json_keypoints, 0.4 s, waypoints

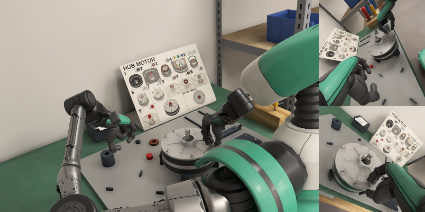R 397 -41 124, 4 0 -100, 100 -9 4, 18, tips 14 31 124, 24 64 126, 6 64 125, -10 41 64, -22 40 58. L 485 236 191, -1 0 -100, -31 95 0, 16, tips 17 -25 106, 17 -69 108, 6 -44 74, -10 -40 66, -21 -39 60. Base. Camera -269 554 742, 76 -46 -46, -56 -83 -9
{"right": {"points": [392.3, -40.3, 244.0, 377.4, -39.0, 123.4, 415.7, -42.4, 124.7], "thumb": [14.4, 30.5, 124.3], "index": [24.0, 63.9, 125.6], "middle": [6.1, 64.1, 125.2], "ring": [-10.3, 41.0, 64.1], "little": [-21.8, 40.0, 57.9]}, "left": {"points": [485.4, 236.8, 311.3, 479.2, 253.6, 191.3, 490.2, 219.4, 191.3], "thumb": [17.2, -25.2, 106.4], "index": [17.0, -68.6, 107.7], "middle": [6.0, -43.6, 73.9], "ring": [-9.6, -40.4, 66.2], "little": [-21.1, -38.7, 59.8]}, "base": [0.0, 0.0, 0.000]}

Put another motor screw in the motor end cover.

{"right": {"points": [395.0, -49.3, 264.0, 379.1, -48.1, 143.4, 418.1, -51.2, 144.7], "thumb": [14.5, 30.1, 124.3], "index": [24.0, 64.3, 125.6], "middle": [6.0, 64.3, 125.1], "ring": [-10.2, 39.9, 65.9], "little": [-20.9, 39.0, 59.5]}, "left": {"points": [485.4, 236.7, 311.3, 479.3, 253.4, 191.3, 490.2, 219.4, 191.3], "thumb": [17.2, -24.9, 106.5], "index": [16.8, -68.6, 107.7], "middle": [6.0, -43.7, 74.1], "ring": [-9.6, -40.5, 66.2], "little": [-20.9, -38.7, 60.0]}, "base": [0.0, 0.1, 0.000]}
